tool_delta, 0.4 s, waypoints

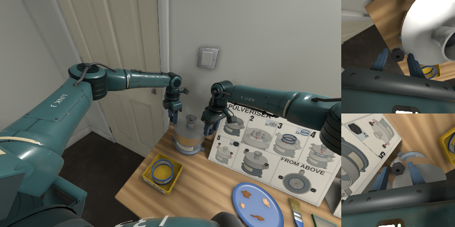R 187 406 407, 0 100 1, -84 0 -55, 48. L 11 408 501, 1 100 0, 39 0 -92, 48. Base. Camera 563, 0 60 80, 100 0 0

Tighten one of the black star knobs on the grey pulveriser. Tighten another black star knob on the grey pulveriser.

R500500500499500398500 L500500500500499398500 B500500500
